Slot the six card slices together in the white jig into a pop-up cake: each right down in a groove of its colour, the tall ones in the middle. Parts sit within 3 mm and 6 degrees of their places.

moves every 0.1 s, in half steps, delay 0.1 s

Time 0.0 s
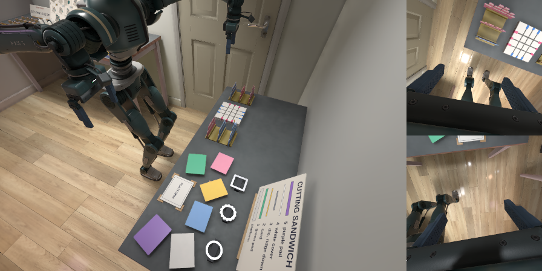C547 R430598366500600500470500405110e358551385 L543612508499600501469500405110e505556573

hold
B502498499
B506493496
B511486493
B516480489
B521474486
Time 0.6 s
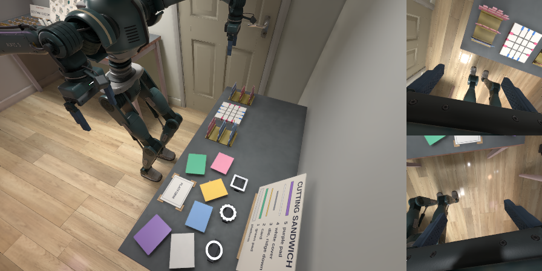C547 R430598361500600500468500405110e358551382 L544612502500600500468500405110e507556569

B525469484
B527466482
B528465481
B528465481
B527466482
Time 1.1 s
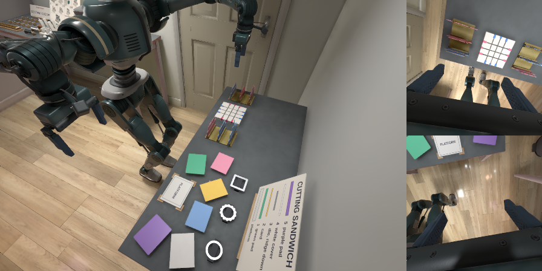C547 R428598339500600500462500407110e357551365 L551612472500600501462500408110e518556543

B525469483
B522473486
B517479489
B512485492
B506492495
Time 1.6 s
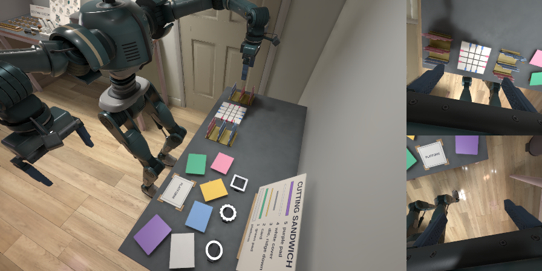C547 R426598320500600500457500409110e356551349 L556612446499600501457501410110e526556517

hold
hold
hold
hold
hold
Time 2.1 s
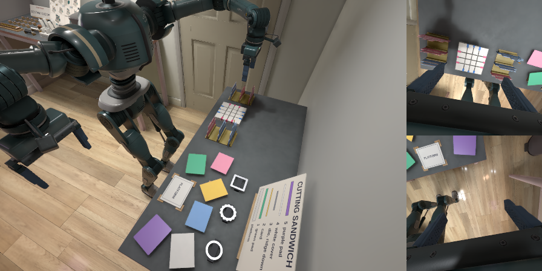C547 R425598319500600500457500410110e356551348 L556612445500600501456500410110e527556514

hold
hold
L487504491500486500460
L474510481500470500460
L465518476500462500460
L464524475500462500460
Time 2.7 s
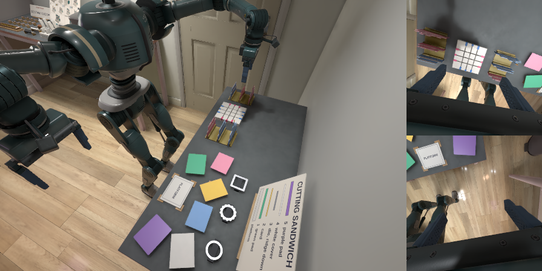C547 R425598319500600500457500410110e356551348 L553613443500600501466501406099e527556513

L464532475500462500460
L465538473500460500460
L464544475499460501460
L465546476499460501464
L466548474500460500500
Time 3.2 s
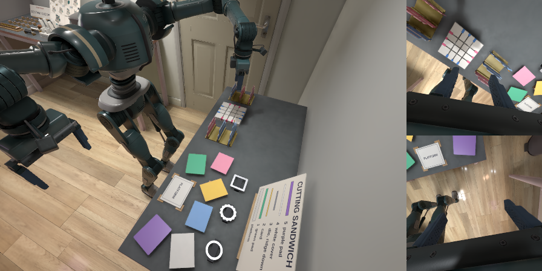C547 R425598319500600500457500410110e356551347 L543622436500600501501501400054e528559509

L465550473500462500500
L464550475499462499500e500508473
L464550475499460499500e500512473
L466550474500460500500e500518470
L464552475499460501500e500524470
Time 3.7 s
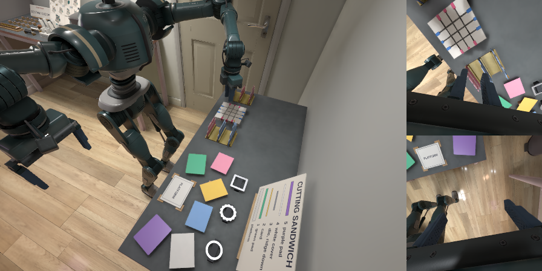C547 R425598319500600500457500410110e356551347 L534635429500600500537500407027e528562502

L464550475499460501500e499522469
L464546475500460500500e496516466
L466544474500462500500e496520466
L466540474499462499500e496520472
L465534473497460500500e494518468
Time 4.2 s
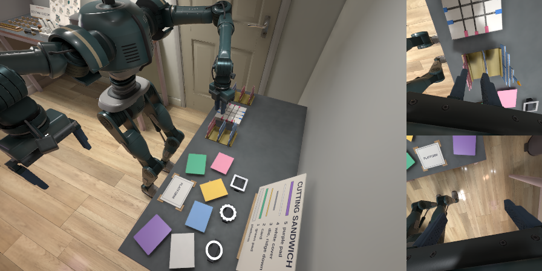C547 R425598319500600500457500410110e356551347 L524648423500600501567501426027e528568494

L465530476500460500500e493514469
L465520476500462500500e492508468
L468512479500466500500
L481504488500478500500
L494500495
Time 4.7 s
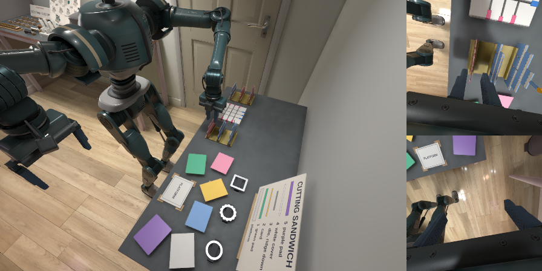C547 R425598319500600500457500410110e356551348 L515655416500600500588500453027e526571485

hold
hold
L500512500
L500526500500500500494
L500532500
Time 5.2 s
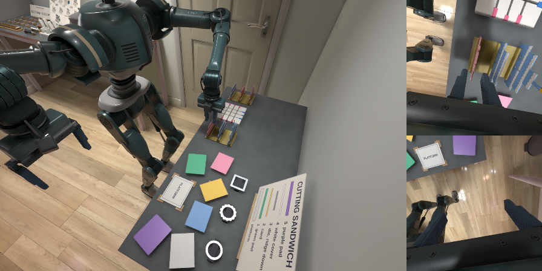C547 R425598319500600500457500410110e356551347 L515655415500600500590500457027e526572485

L500530500500502500487
L501524501
L501516501
hold
hold
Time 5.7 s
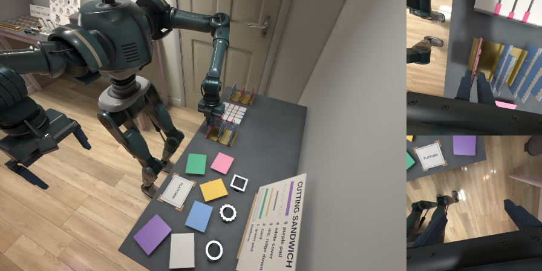C547 R425598319500600500457500410110e356551347 L515662416500600500590500456013e525576484

L500500500500498500487
hold
hold
hold
L500498500
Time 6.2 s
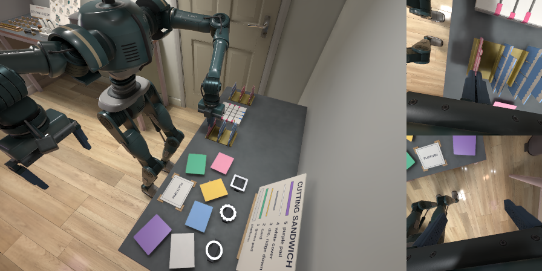C547 R425598319500600500457500410110e356551347 L515663416500600500590500457002e525576483

L500492500
L500482500
L500472500
L501468501
L509474517
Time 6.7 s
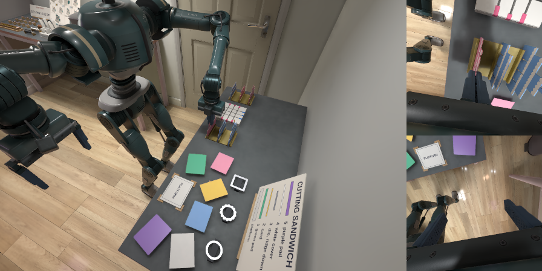C547 R425598319500600500457500410110e356551347 L515658416500600500590500457001e526574484

L521482536
L536492558
L547498573
L553502584
L555506591500502500500
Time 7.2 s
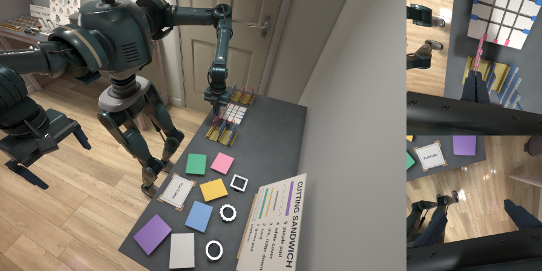C547 R425598319500600500457500410110e356551347 L523655429500600500590500457001e528571496

L553508590e502492586
L549508580e499494569
L539506563
L529506548
L515504525
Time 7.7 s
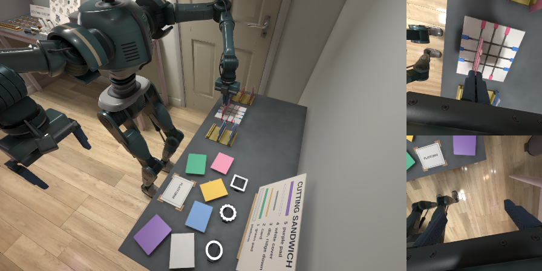C547 R425598319500600500457500410110e356550348 L535656448500600500590500456001e529569517

L506500508
hold
hold
L500504500
L499510501
L499514501
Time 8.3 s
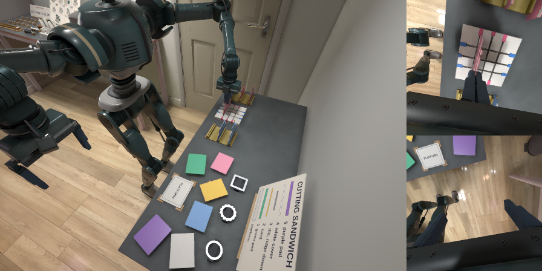C547 R425598319500600500457500410110e356550348 L537657452500600500590500456001e529570520

L500514500
L500514500
L500516500
L500514500
L500510500
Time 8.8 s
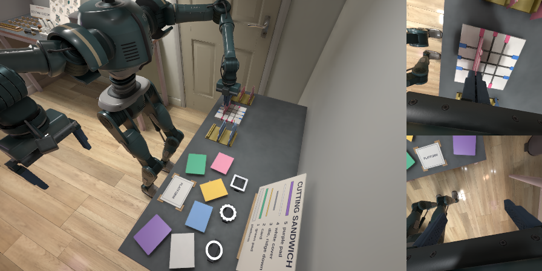C547 R425598319500600500457500410110e356550348 L537661452500600500590500456001e529572519

hold
hold
L500502500501500501511
hold
hold
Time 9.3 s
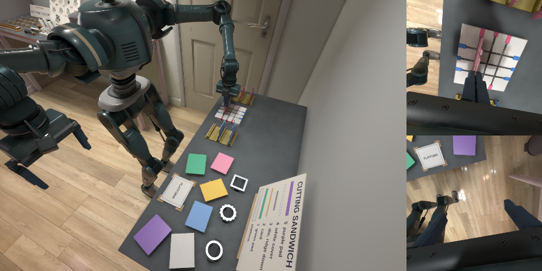C547 R425598319500600500457500410110e356550348 L537662452500600500590500456005e529573518

hold
hold
L500492500
L500482500499500499504
L500470500
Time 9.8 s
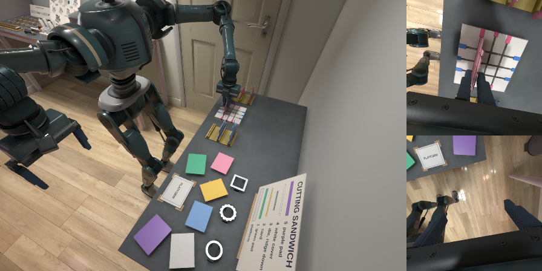C547 R425598319500600500457500410110e356550348 L537662452500600501590501456012e529572518

L501464501500500500513
L513468515
L525478534
L543488553
L555494570
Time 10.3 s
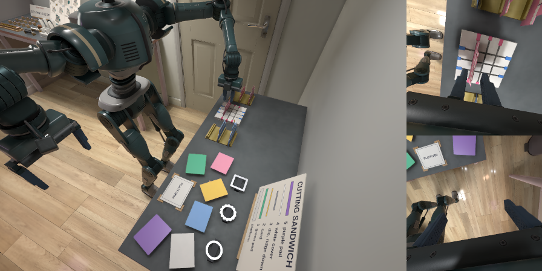C547 R425598319500600500457500410110e356550348 L539654455500600500590500456026e528569523

L564500581e484498556
L569502585e484500550
L566504582e482506549
L560504577e485508540
L548506560e488506527
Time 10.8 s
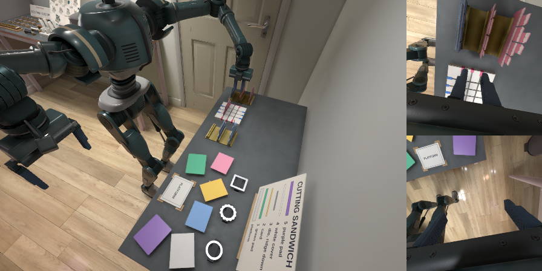C547 R425598319500600500457500410110e356551348 L556654475500600500590500456026e524569537

L536502544e492502517
L519502523e496498507
hold
hold
hold
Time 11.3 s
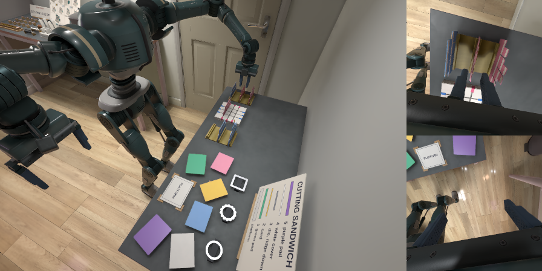C547 R425598319500600500457500410110e356551348 L564655485500600500590500456026e522570541

L499512499
L497526500499498499494
L497534500
L499530501500500500489
L500524500
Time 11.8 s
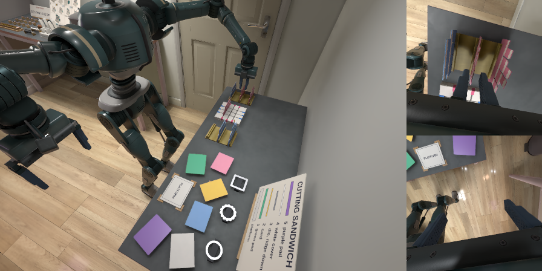C547 R425598319500600500457500410110e356551347 L563659485500600499590499457020e522572541

L501514499
L500508500
L500502500
hold
L500498500500500500487
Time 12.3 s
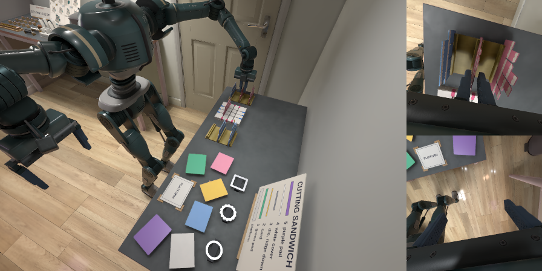C547 R425598319500600500457500410110e356551347 L563663485500600500590500456013e523573540

hold
L500500500
hold
L500500500
L500492500
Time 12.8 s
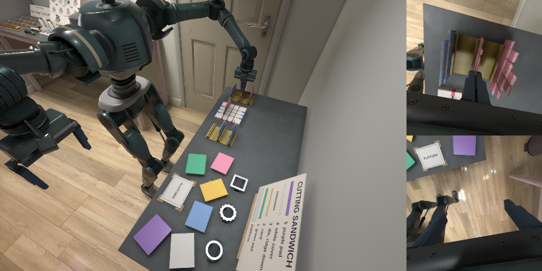C547 R425598319500600500457500410110e356551347 L563663485500600500590500456002e523573540

L500482500
L500472500
L498468496
L494474480
L487484461
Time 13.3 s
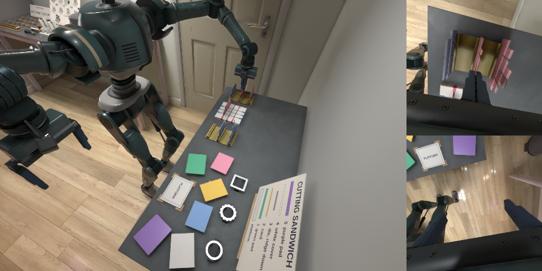C547 R425598319500600500457500410110e356551347 L563657485500600500590500457001e522571541

L479492437
L471496419
L465502405e523498431
L463506401e522498420
L466508404
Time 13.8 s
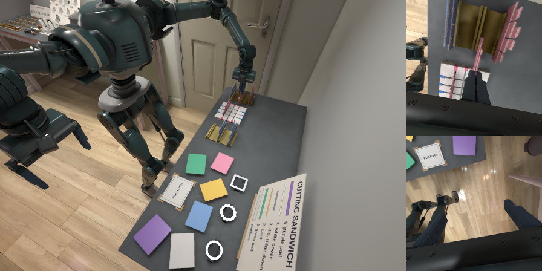C547 R425598319500600500457500410110e356550347 L557655467500600500590500456001e526570530

L469508412500500500500
L476504429
L481504447
L490502472
hold
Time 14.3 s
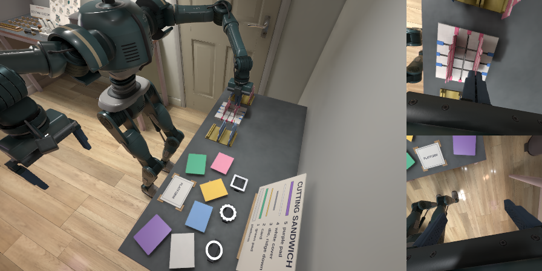C547 R425598319500600500457500410110e356551347 L550657447500600501590500457001e529571513

L500500500
hold
hold
L501504501
L501508501500500503500
L501512501
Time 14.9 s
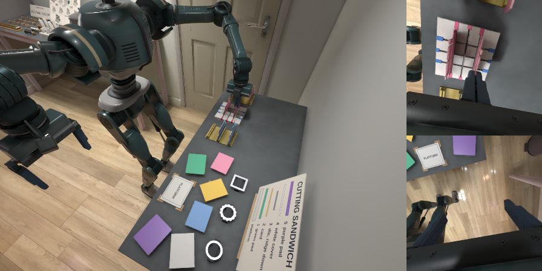C547 R425598319500600500457500410110e356551348 L549658445500600500590500456001e529572512

L500514500
L500516500
L500516500
L500514500
L500510500
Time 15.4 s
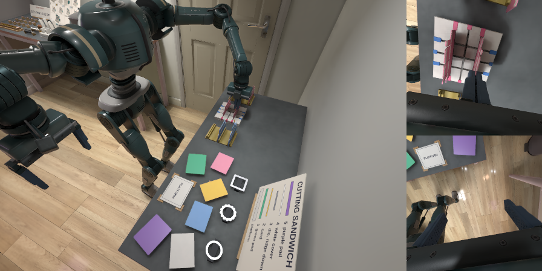C547 R425598319500600500457500410110e356551348 L549661446499600500590501456001e529574511

hold
L500502500
hold
hold
L500502500500500500511
hold
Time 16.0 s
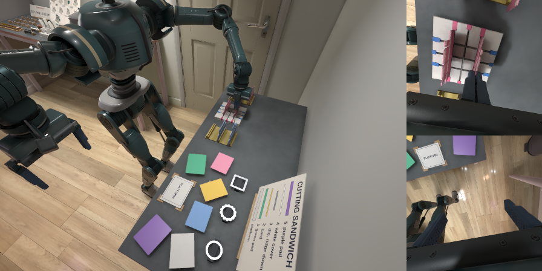C547 R425598319500600500457500410110e356550347 L549662445499600500590501456002e529575511

hold
hold
L500496500
L500488500
L500476500499500499504
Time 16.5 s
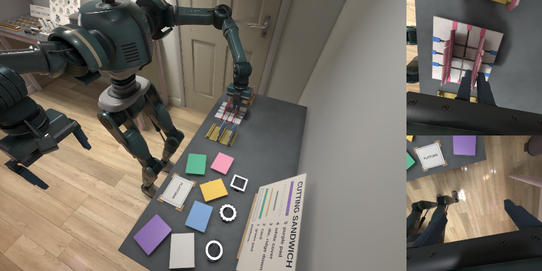C547 R425598319500600500457500410110e356551347 L549662446499600501590501456012e529575511

L500466500
L506462508500500500514
L519466523
L536474544
L548480563e495488544
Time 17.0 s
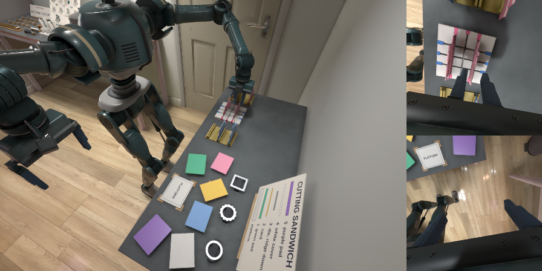C547 R425598319500600500457500410110e356551347 L552653449500600500590500456026e529571514

L560482577e492490550
L566486582e491494549
L566492585
L563492580
L552496567
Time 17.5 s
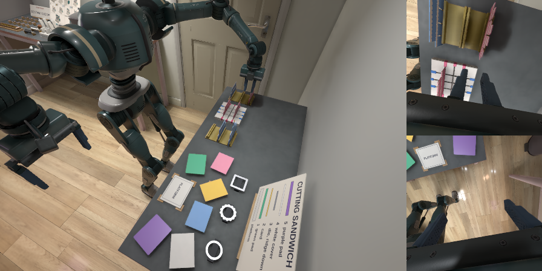C547 R425598319500600500457500410110e356551347 L568650469499600500590501456026e527569526

L540498554500500497500
L525500534
L513498515
hold
hold
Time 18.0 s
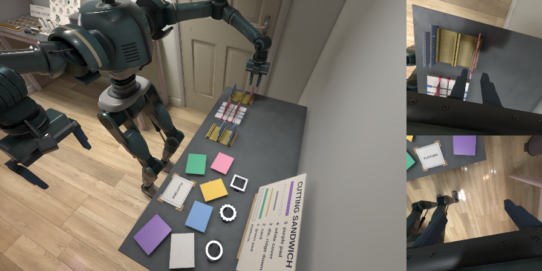C547 R425598319500600500457500410110e356551348 L576649479500600500590500457026e526570531

L499500499
L499508499
L499520501
L499530501500500500494
L500532500
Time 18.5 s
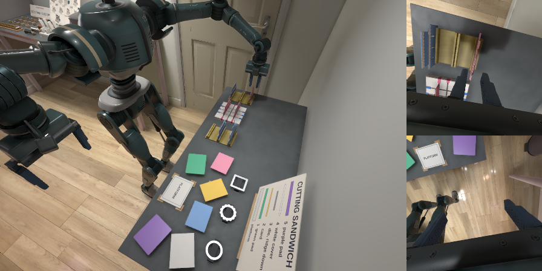C547 R425598319500600500457500410110e356551347 L576652479500600500590499456026e526571531

L500528500500500500488
L500520500
hold
L499504499
hold
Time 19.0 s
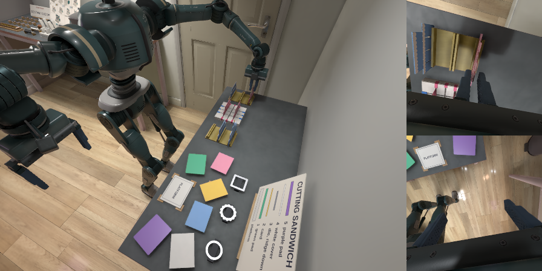C547 R425598319500600500457500410110e356551347 L576657479500600500590500456014e526574530

L500500500500500500487
hold
L500500500
hold
L500496500
L500490500
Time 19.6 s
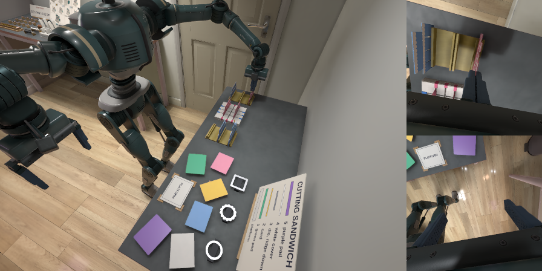C547 R425598319500600500457500410110e356551347 L576657479500600500590499456001e526574530

L500480500
L500468500
L494458495
L485450486
L472448474e497468503
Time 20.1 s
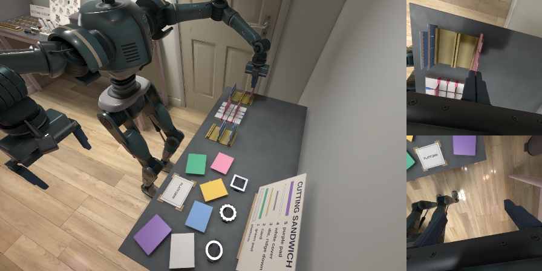C547 R425598319500600500457500410110e356551347 L576652479501600500590499456001e526571531

L459450459
L444454446501500501500
L431462436
L425472431
L422488425
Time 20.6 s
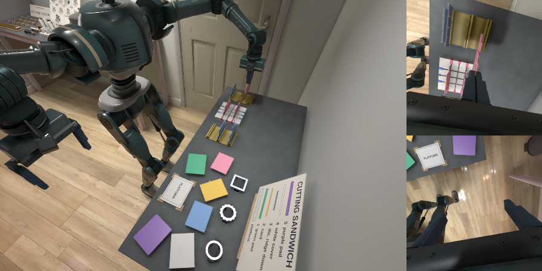C547 R425598319500600500457500410110e356551347 L563638467500600500590500457001e526564530

L428508431e508490459
L438534440
L453550454
L466558466
L479552481
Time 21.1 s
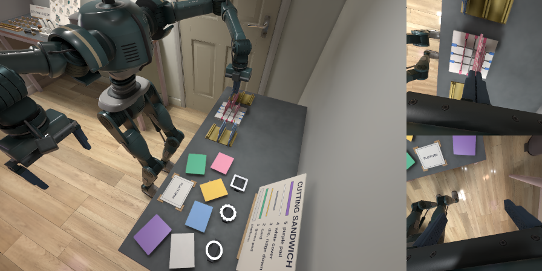C547 R425598319500600500457500410110e356551347 L545643451500600501590500457001e528563520

L491540492
L499524499
hold
hold
hold
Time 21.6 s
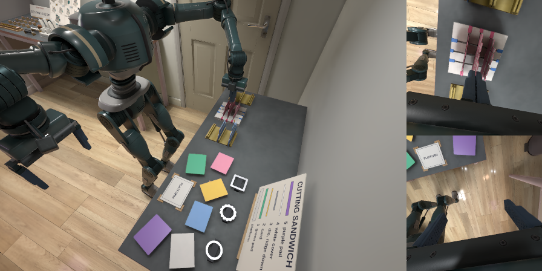C547 R425598319500600500457500410110e356551347 L543651448500600501590500457001e529568517

hold
L500504500
L501510501
L501514501499500501500
L501514501
L500514500
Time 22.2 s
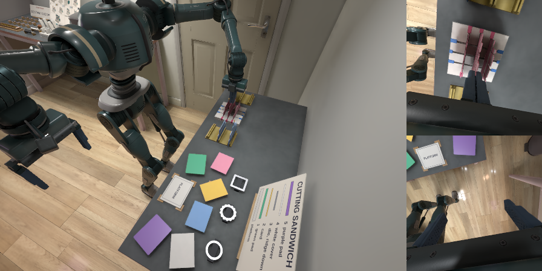C547 R425598319500600500457500410110e356551347 L543653449499600500590500457001e529569517

L500516500
L500514500
L500510500
L500506500
hold
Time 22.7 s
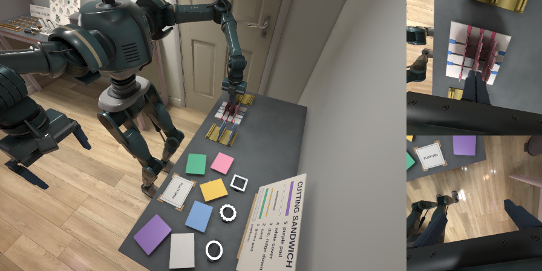C547 R425598319500600500457500410110e356551347 L543657449500600500590500457001e529571516

hold
L500502500500500500511
hold
hold
hold
L500494500
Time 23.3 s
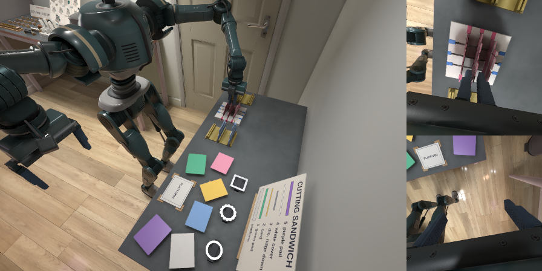C547 R425598319500600500457500410110e356551347 L543657449500600500590500457012e529571516

L500486500
L500476500500500500504
L500466500
L500468506500500500510
L502476518
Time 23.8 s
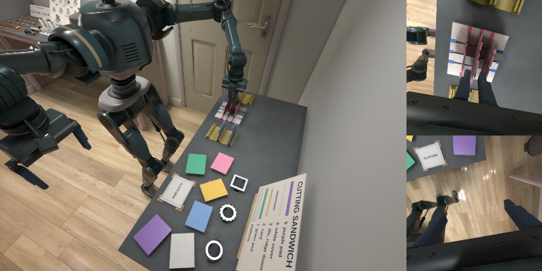C547 R425598319500600500457500410110e356551347 L543652449500600500590500457016e529568517

L507488537
L511498556e491488546
L514504573e487496559
L516508588e480504574
L518512598e474506582
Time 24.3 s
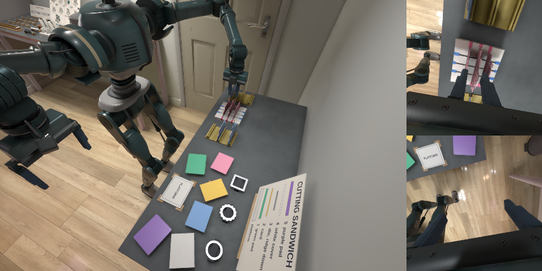C547 R425598319500600500457500410110e356551347 L545649460500600500590500457026e527566528

L520516603e471508576
L519514594e469508569
L516512580
L513512563
L508510545501500499500
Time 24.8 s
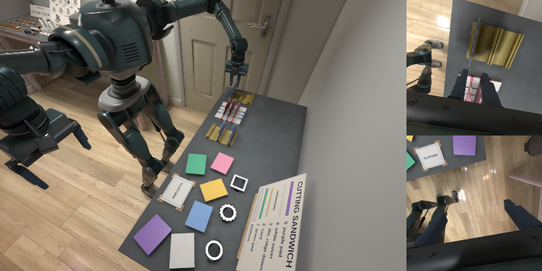C547 R425598319500600500457500410110e356551347 L550653485500600499590500457026e519568547

L505506527
L502500510
hold
L500500500
hold
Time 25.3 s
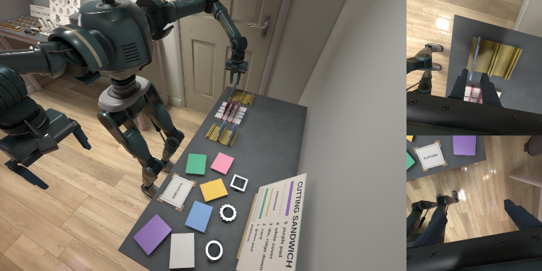C547 R425598319500600500457500410110e356551347 L551654491500600500590500457026e516569552

L500508500
L497518500
L497528500500500500494
L497532500
L500528500500500500491
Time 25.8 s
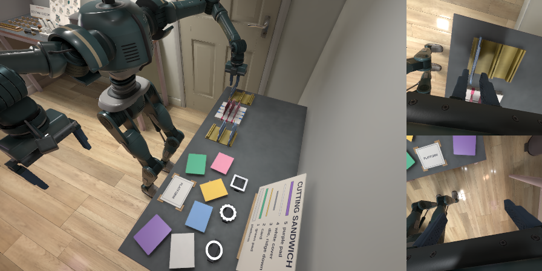C547 R425598319500600500457500410110e356551347 L551658491500600500590500457020e517570551

L500520500
L500510500
hold
L500500500
L500500500500500500487
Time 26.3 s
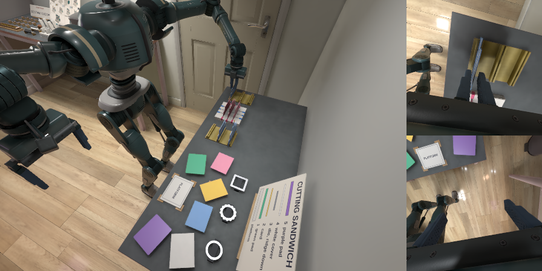C547 R425598319500600500457500410110e356551347 L551662491500600500590500457014e518572550

hold
hold
hold
L500496500
L500490500
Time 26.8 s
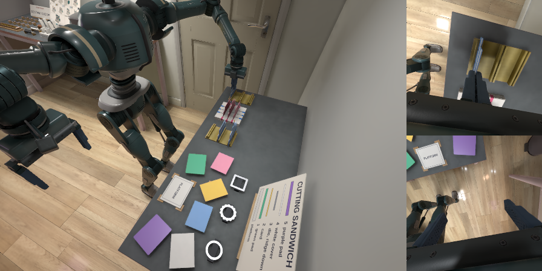C547 R425598319500600500457500410110e356551347 L551662491500600500590500457001e518572550

L500478500
L500468500
L498466493500508500500
L495468485500522500500
L495470476500532500500e507482487
